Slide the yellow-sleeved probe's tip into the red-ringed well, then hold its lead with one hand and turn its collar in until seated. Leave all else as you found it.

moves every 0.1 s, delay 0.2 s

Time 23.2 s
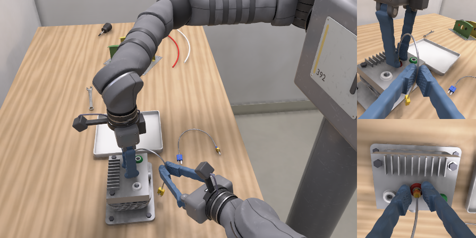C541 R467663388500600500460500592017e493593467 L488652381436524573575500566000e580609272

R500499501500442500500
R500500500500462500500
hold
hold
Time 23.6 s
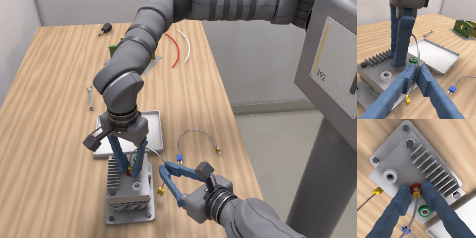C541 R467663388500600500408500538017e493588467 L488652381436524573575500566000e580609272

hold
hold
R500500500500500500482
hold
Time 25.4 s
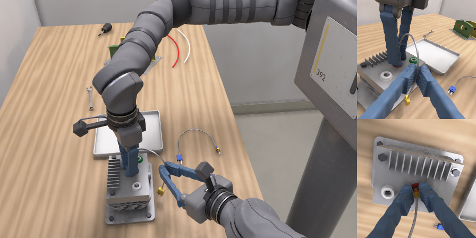C541 R466663388500600500462500593009e493593467 L488652381436524573575500566000e580609272

R500500499500570500500e501518499
R500500499500570500500
R500500499500570500500
R500500499500570500500
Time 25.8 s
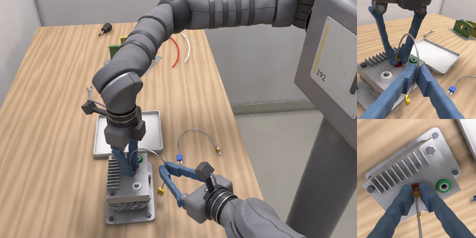C541 R466663389500600500539500592009e493597467 L488652381436524573575500566000e580609272

R500500499500570500500
R500500498500570500500
R500500498500567500500
R500500498500549500500
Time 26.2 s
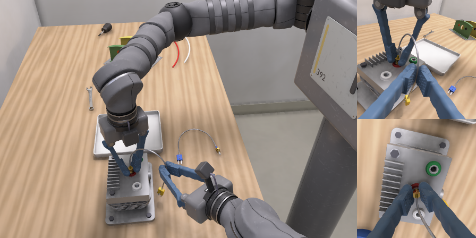C541 R467663389500600500593500538009e494603467 L488652381436524573575500566000e580609272

hold
hold
L500500500
hold
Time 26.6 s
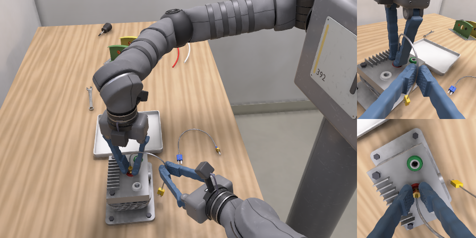C541 R467663389500600500598500478009e494607467 L488652381436524573575500566000e580609272

hold
R499500498500500501510
R499500498500500501508
hold
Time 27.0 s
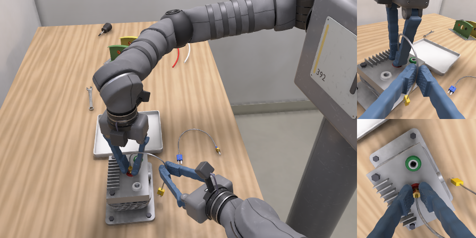C541 R467663389500600500597500476009e494607467 L488652381436524573575500566000e580609272

R499500498500499500500
hold
hold
R500500500500488500500
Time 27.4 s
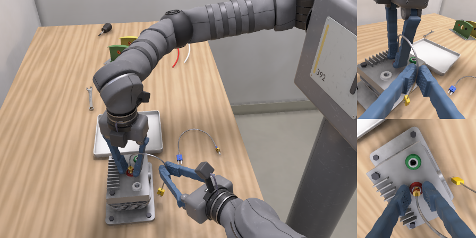C541 R466663388500600500597500476019e494607466 L488652381436524573575500566000e580609272

R500500500500467500500
R500500500500447500500
R500500500500435500500e498487503
R500499500500432500500
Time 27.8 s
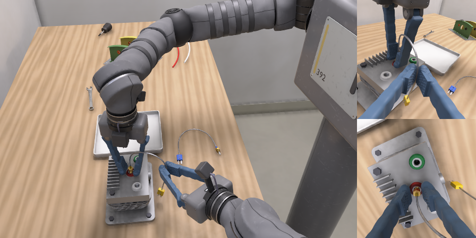C541 R467663388500600500600500495017e494606466 L488652381436524573575500566000e580609272

R500500501500431500500
R500500501500430500500
R500500501500430499500
R500500500500430499500
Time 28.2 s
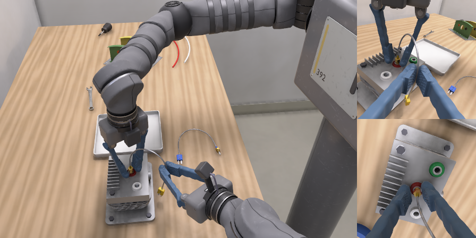C541 R466663388500600500576500565017e493601467 L488652381436524573575500566000e580609272

R500500500500430499500
R500500500499430500500
R500499500499430500500
R500499500499430500500
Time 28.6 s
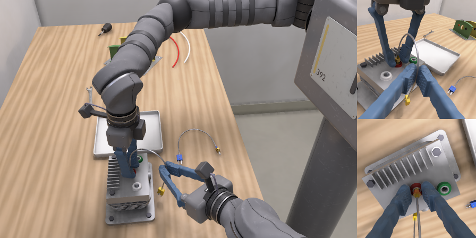C541 R466663388500600500508499600017e493596467 L488652381436524573575500566000e580609272

R500500500500430500500e500489500
R500500500500430500500e500490500
R500500500500430500500e500491499
R500500501500441500500
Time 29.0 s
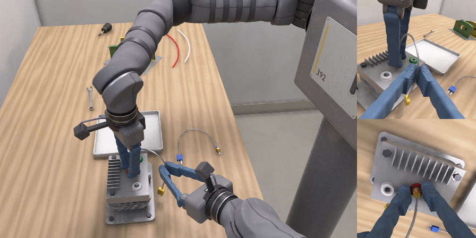C541 R467663388500600500435500576017e493591467 L488652381436524573575500566000e580609272

R500500500500462500500
hold
hold
hold
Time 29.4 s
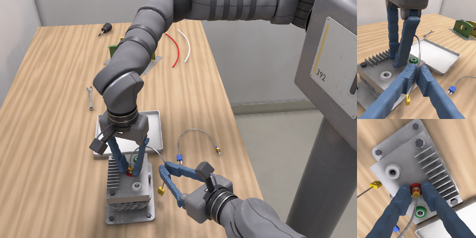C541 R467663389500600500403500526017e493588467 L488652381436524573575500566000e580609272

hold
R500500500500500500482
hold
hold
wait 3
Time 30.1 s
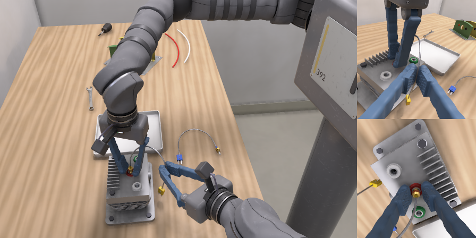C541 R466663388500600500403500524012e493588467 L488652381436524573575500566000e580609272

R500499500500504500500
R500499500500522500500
R500500500500543500500
R500500500500560500500
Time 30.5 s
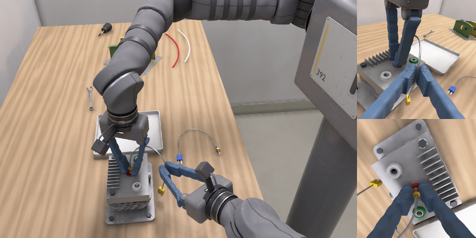C541 R467663388500600500403500524009e493588467 L488652381436524573575500566000e580609272

R500499500500567500500
R500499500500569500500
R500500500500570500500
R500500500500570500500
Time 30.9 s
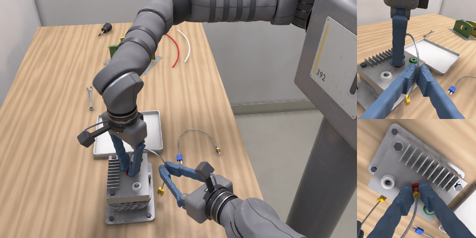C541 R467663388500600500430500572009e493591467 L488652381436524573575500566000e580609272

R500500500500570500500e500517501
R500500500500570500500
R500499500500570500500
R500499500500570500500
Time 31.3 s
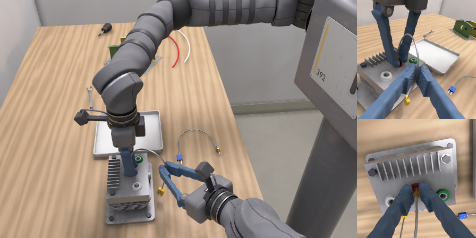C541 R467663389500600500501500600009e493595467 L488652381436524573575500566000e580609272

R500499500500570500500
R500500499500570500500
R500500499500570500500
R500499499500570500500
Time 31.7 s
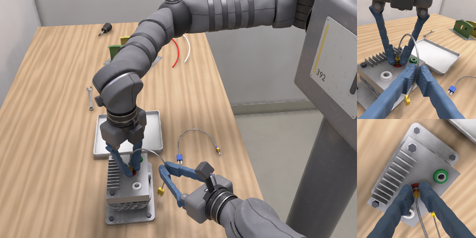C541 R467663389500600500571500570009e493600468 L488652381436524573575500566000e580609272

R500499499500567500500e503518497
R500499499500548500500e502514497
R500499499500527500500
hold
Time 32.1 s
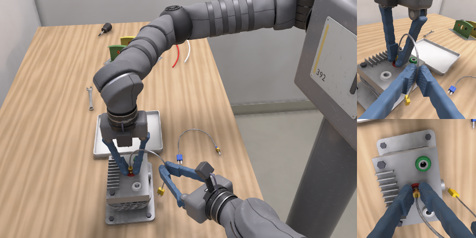C541 R467663389500600500600500500009e494605467 L488652381436524573575500566000e580609272

R500499499500503500500
hold
hold
hold
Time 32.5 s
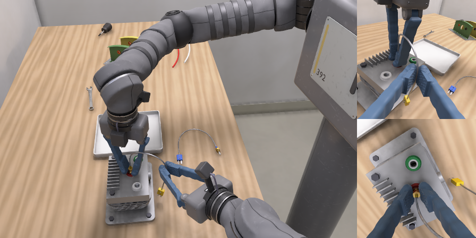C541 R467663389500600500597500476009e494608467 L488652381436524573575500566000e580609272

R500499499500499500510
R500499499500499500508
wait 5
R500500500
R500501500500488500500
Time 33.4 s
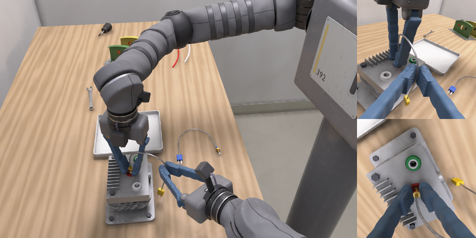C541 R467663389500600500597500476017e494607467 L488652381436524573575500566000e580609272

R500501500500467500500
R500500500500447500500
R500500500500436500500
R500500500500432500500
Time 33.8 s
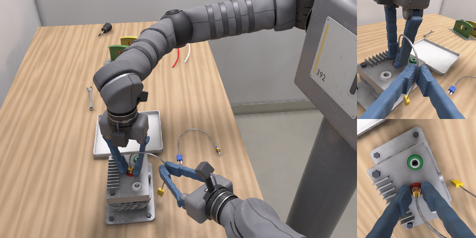C541 R467663388500600500599500487017e494606467 L488652381436524573575500566000e580609272

R500500501500431500500
R500500501500430500500
R500500501500430500500
R500500500500430500500e499487500
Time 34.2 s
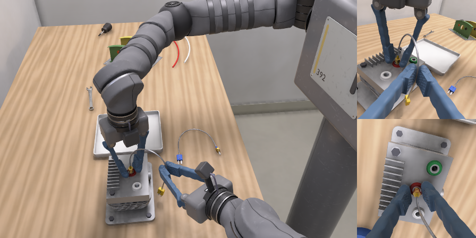C541 R467663388500600500582500557017e493601467 L488652381436524573575500566000e580609272

R500500500500430500500
R500500500500430500500
R500499500500430500500
R500499500500430499500
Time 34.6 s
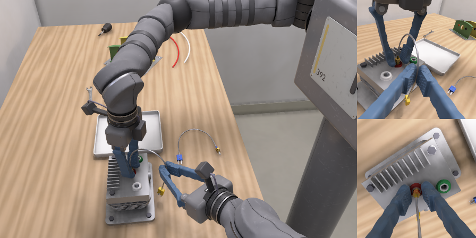C541 R467663389500600500518500598017e493596468 L488652381436524573575500566000e580609272

R500500500500430499500
R500500500500430499500
R500500500499430500500
R500500500499441500500
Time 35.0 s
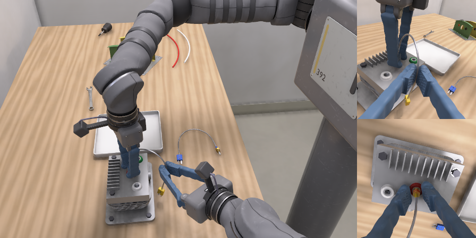C541 R467663389500600500443500582017e493591467 L488652381436524573575500566000e580609272

R500500500500462500500
R499500500500482500500
R500500500
hold
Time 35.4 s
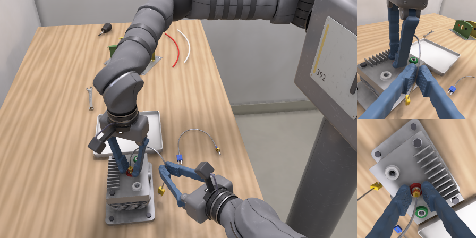C541 R467663389500600500404500528017e493587467 L488652381436524573575500566000e580609272

hold
R500500500500500500482
hold
hold
hold
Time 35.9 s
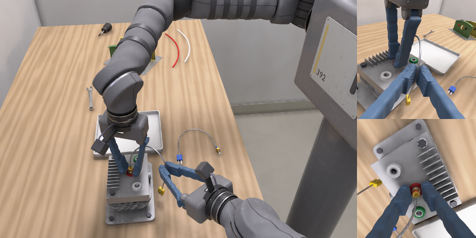C541 R467663389500600500403500524017e493587467 L488652381436524573575500566000e580609272

hold
hold
R500500500500504500500
R500500500500522500500
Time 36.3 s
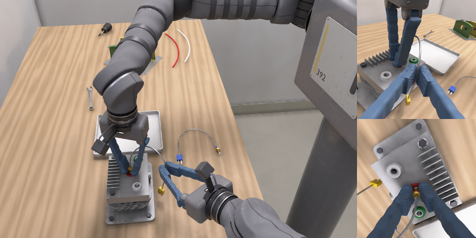C541 R467663389500600500403500523009e493587467 L488652381436524573575500566000e580609272

R500500500500543500500e500511502
R500500500500560500500
R500500500500567500500
R500500500500569500500
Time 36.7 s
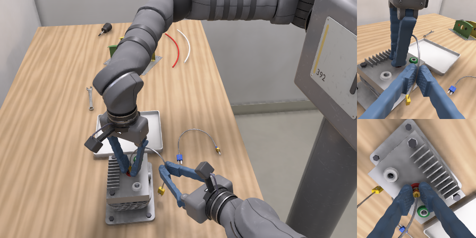C541 R467663389500600500413500549009e493588467 L488652381436524573575500566000e580609272

R500500500500570500500
R500500500500570500500
R500500500500570500500
R500500500500570500500
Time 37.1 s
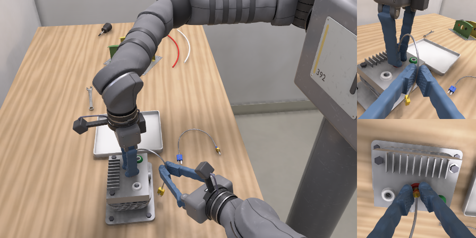C541 R467663389500600500472500596009e493593467 L488652381436524573575500566000e580609272

R500500500500570500500e501517500
R500500500500570500500e501518499
R500500500500570500500e502518498
R500500500500570500500e502517498
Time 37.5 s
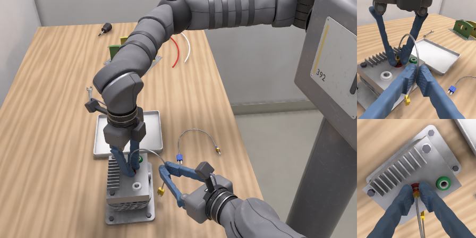C541 R467663389500600500548500588009e493597468 L488652381436524573575500566000e580609272

R500500500500570500500e502517497
R500500500500570500500
R500500500500567500500
R500500500500549500500
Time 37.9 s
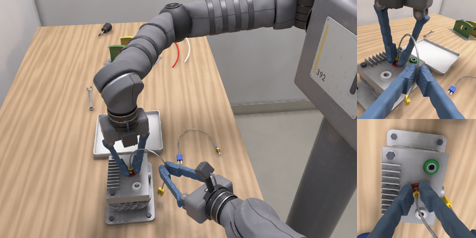C541 R467663389500600500596500529009e494603468 L488652381436524573575500566000e580609272

hold
hold
hold
R500499500500501500500
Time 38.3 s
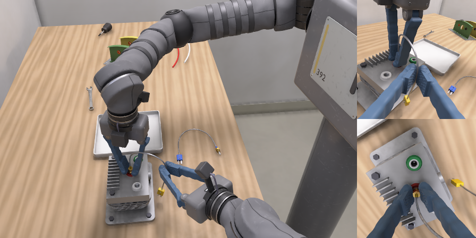C541 R467663389500600500597500478009e494607467 L488652381436524573575500566000e580609272

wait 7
R500498500500500500510
R500498500500500500508
hold
hold
R500499500
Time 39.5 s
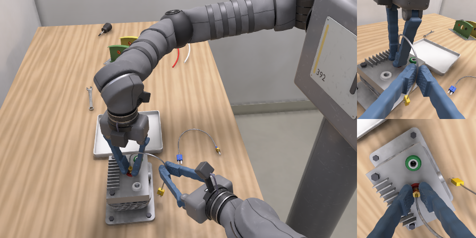C541 R467663389500600500597500476009e494607467 L488652381436524573575500566000e580609272

hold
R500501500500488500500
R500501500500467500500
R500500500500448500500
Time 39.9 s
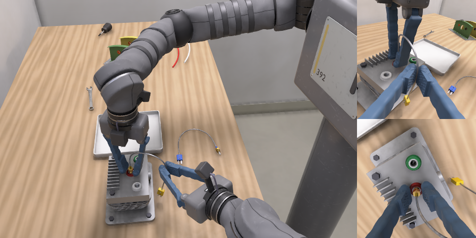C541 R467663389500600500597500476017e494607467 L488652381436524573575500566000e580609272

R500500500500436500500
R500499500500432500500
R500500500500430500500
R500500500500430500500
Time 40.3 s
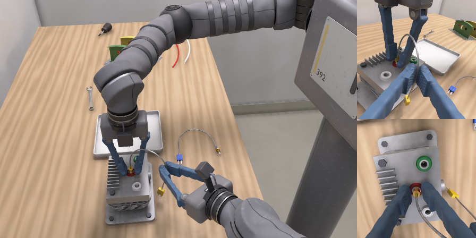C541 R467663388500600500598500522017e494603467 L488652381436524573575500566000e580609272

R500500500500430500500e499486500
R500500500500430500500e499487500
R500500500500430500500e499487499
R500500500500430500500e500486499
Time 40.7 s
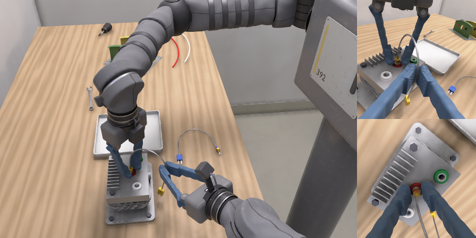C541 R467663389500600500554500584017e493598468 L488652381436524573575500566000e580609272

R500500500500430500500e500486499
R500499500500430500500e500487499
R500500500500430500500
R500499500500430500500
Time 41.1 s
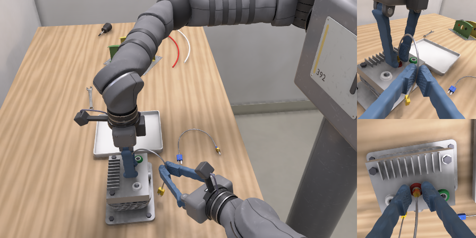C541 R467663388500600500479500598017e493593468 L488652381436524573575500566000e580609272

R500500500500430500500
R500500500500441500500
R500500500500462499500
hold
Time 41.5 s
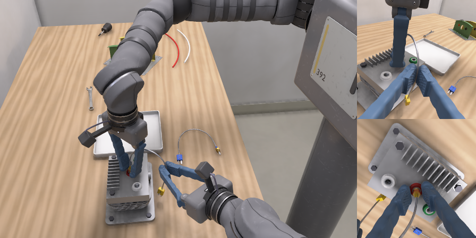C541 R467663388500600500416500554017e493589467 L488652381436524573575500566000e580609272

hold
R500500501500499500500
hold
hold
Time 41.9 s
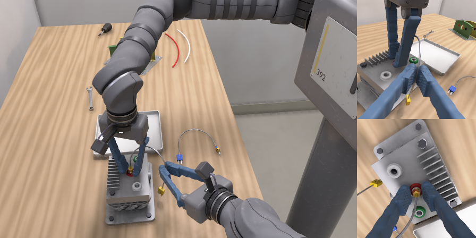C541 R467663388500600500403500524017e493587467 L488652381436524573575500566000e580609272

R500500500500500500482
hold
hold
hold
hold
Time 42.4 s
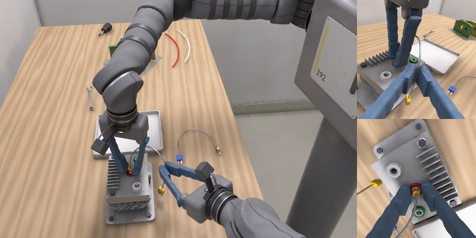C541 R467663389500600500403500524017e493587467 L488652381436524573575500566000e580609272

hold
R500500500500504500500
R500500500500522500500
R500500500500543500500
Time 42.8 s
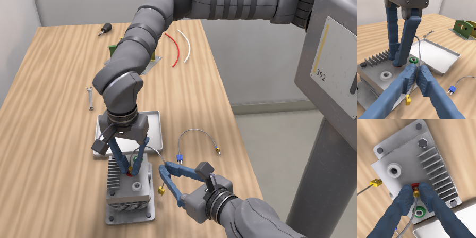C541 R467663389500600500403500524009e493587467 L488652381436524573575500566000e580609272

R500500500500560500500
R500500500500567500500
R500500500500569500500e500515502
R500500500500570500500
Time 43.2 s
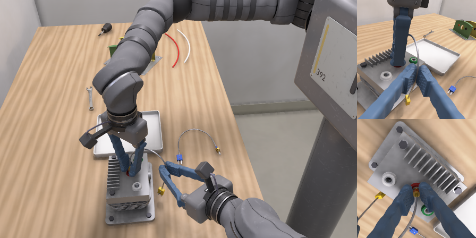C541 R467663389500600500423500564009e493589467 L488652381436524573575500566000e580609272

R500500500500570500500
R500500500500570500500
R500500500500570500500
R500500500500570500500
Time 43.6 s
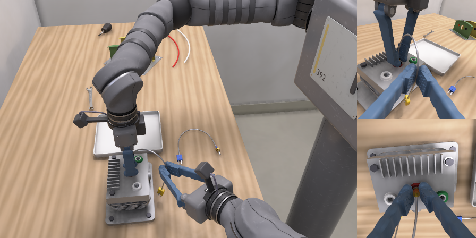C541 R467663389500600500491500600009e493593468 L488652381436524573575500566000e580609272

R500500500500570500500
R500500500500570500500
R500500500500570500500e502519497
R500500500501570500500
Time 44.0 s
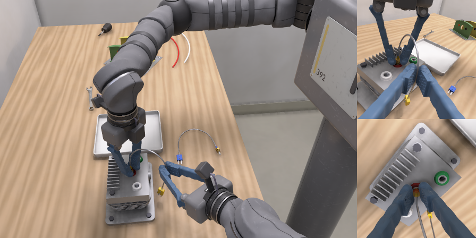C541 R467663389500600500564500577009e493598468 L488652381436524573575500566000e580609272

R500500500500570500500
R500500500500567500500
R500500500500549500500
hold
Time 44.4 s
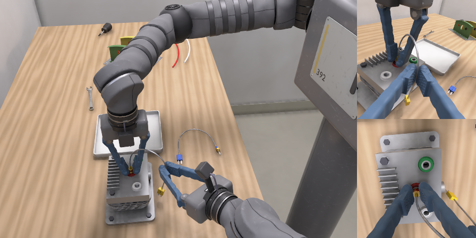C541 R467663389500600500600500510009e494604467 L488652381436524573575500566000e580609272

hold
hold
R500500500500501500500
hold
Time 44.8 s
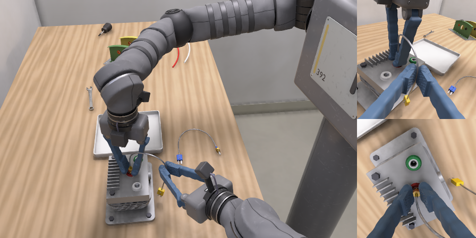C541 R467663389500600500597500477009e494607467 L488652381436524573575500566000e580609272

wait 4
R500501500
hold
hold
R500501500500500500510
R500501500500500500508
hold
hold
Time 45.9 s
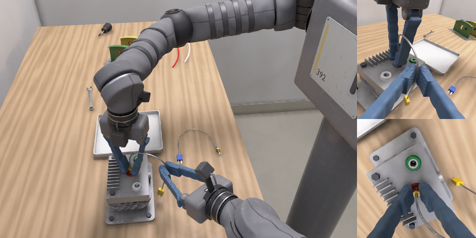C541 R467663389500600500597500476010e494607467 L488652381436524573575500566000e580609272

R500500500500488500500
R500500500500467500500
R500500500500448500500
R500499500500436500500
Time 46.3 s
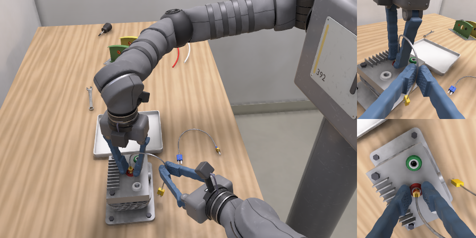C541 R467663389500600500598500482017e494607467 L488652381436524573575500566000e580609272

R500499500500432500500
R500500500500430499500
R500500500500430499500
R499500500500430500500e499487500
